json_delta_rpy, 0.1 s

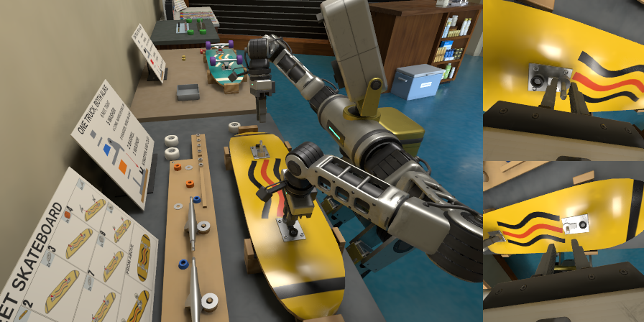R 305 -134 208, 0 26 -97, -1 -97 -26, 31. L 308 208 100, 0 -26 -97, -1 -97 26, 24. Base. Camera 518 749 645, -14 -82 -56, -99 17 -1

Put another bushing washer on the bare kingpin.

{"left": {"grip": 0.35}}
